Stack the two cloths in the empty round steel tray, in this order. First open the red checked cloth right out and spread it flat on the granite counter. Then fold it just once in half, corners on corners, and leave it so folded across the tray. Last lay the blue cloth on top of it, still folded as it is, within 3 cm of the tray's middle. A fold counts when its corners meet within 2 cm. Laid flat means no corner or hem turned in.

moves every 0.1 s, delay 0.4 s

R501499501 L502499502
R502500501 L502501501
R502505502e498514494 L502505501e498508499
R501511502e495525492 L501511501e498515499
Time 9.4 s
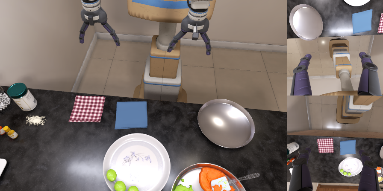C554 R452634417500600500599500490126t500426646i500574647e423553463 L540634404500600500401500510126t500575646i500426647e585555437

R501517502e495531492 L501517502e499520499
R501521501e496532492 L501522502e499523498
R501525501e497534492 L502525502e500526497
R502524501e498532493 L502524502e499526497
R502521501e500526495 L502521501e499524498
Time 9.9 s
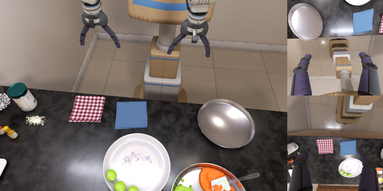C554 R452638417500600500599500490126t500426646i500574647e422558462 L540638404500600500401500510126t500575646i500426647e585558436

R501518502e501521498 L501518501e498521499
R502517502e502520498 L501517502e498521500
R502517502e502520498 L501518502e498521500
R501519501e502522497 L502521501e499523499
R501519501e501521498 L502520501e499522499
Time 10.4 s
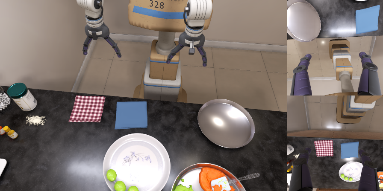C554 R452651417500600500599500490126t500426646i500574647e420574459 L540651404500600500401500510126t500575646i500426647e585570435

R501520501e501522498 L502520501e499523498
R502519502e502521498 L501519502e499523499
R502519501e502521498 L501519502e498523499
R501521501e501523497 L502521502e498524498
R501520501e501522497 L501520501e499523498
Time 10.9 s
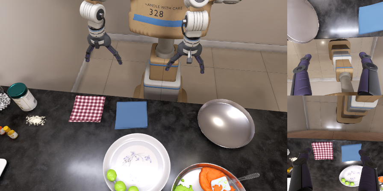C554 R452662417500600500599500490126t500426646i500574647e420585459 L540662404500600500401500510126t500575646i500426647e585581435

R501518502e501520498 L501519501e499522499
R501515502e502519499 L501516501e498520500
R502511502e503516499 L502511502e498517501
R502505501e503510499 L501505502e498511500
hold
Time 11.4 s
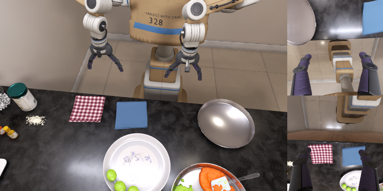C554 R452673417500600500599500490126t500426646i500574647e419596459 L540673404500600500401500510126t500575646i500426647e586593434

hold
hold
hold
R500500501500499500500t500501500i500499500 L504500500500499500500t500499500i500501500
R497501498500494500500t500512500i500488500e503498499 L515501495499494500500t500488500i500512500e509498499
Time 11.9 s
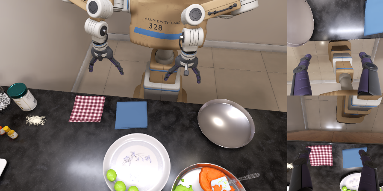C554 R452677417500600500599500490126t500426646i500574647e420602459 L540677404500600500401500510126t500575646i500426647e586599435

R494502493499487500500e505494500 L529503489499488500500e519494500
R491503489499481500500t500510499i500490499e507492501 L543503482499482500500t500490500i500511500e528496499
R488505487499477500500t500507499i500490499e507495499 L552504478499478500500t500493500i500511500e533502496
R487505485498476501500t500506500i500489500 L554504476499476500500t500494500i500511500e532506495
R486505485498475500500t500505500i500488500 L555504476498476500500t500495500i500511500e530507496
R486506486498474500500t500506500i500488500 L555505476498476500500t500494500i500511500
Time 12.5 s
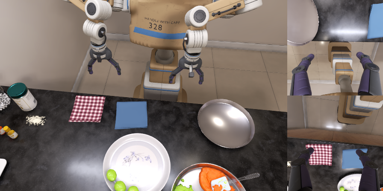C554 R450678415501600499600499499111t500436647i500564647e420601460 L545678402501600499400501502112t500565646i500436647e590598435

R485506486498474500500t500507500i500495500 L555505476498476499500t500493500i500504500
R485507485498475500500t500508500i500496500 L554506476498477499500t500492500i500504500
R484508484498476500500t500508500 L553507477497478499500t500492500i500503500
R484509484497475499500t500499501i500493500e501514488 L553509477496478498500t500501500i500506500
R484511484497475498500t500508500i500479498e499517488 L553510477495478498500t500492500i500520498
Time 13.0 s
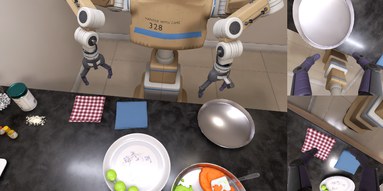C554 R443682407501600498590500543085t500446646i500547647e422601459 L574681389500600497409499459086t500555647i500452647e608600433

R484512485497475497500t500502500i500501500e501518487 L552511477494478497500t500498500i500501500
R484512485498475497500t500503499i500506500e505520485 L552512477493477497500i500495500
R485512485498476497500t500499500e510522481 L551513478493477497500t500501499
R485513485498476496500e515523479 L551514477493478497500
R487511488498479497500e517521481 L543511481494481497500
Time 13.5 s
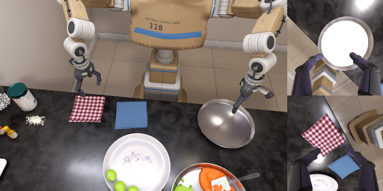C554 R434687397505600496561500579067t500454647i500537646e423606454 L603686376504600493434498425068t500546647i500462647e619606432

R490507491498484498500e517518484 L532507486495486497500e493523489
R495503496498491499500e512513489 L517503493496492498500
Re507506494 L506501499
hold
hold
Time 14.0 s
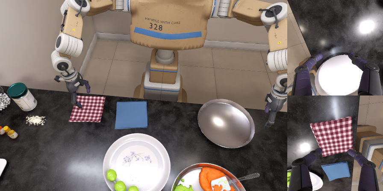C554 R426694388513599498522499598069t500456646i500542646e427616446 L630693364513598487468491406070t500544646i500457647e622616429

R500499502500500500500
hold
L499499503
L499498505
hold
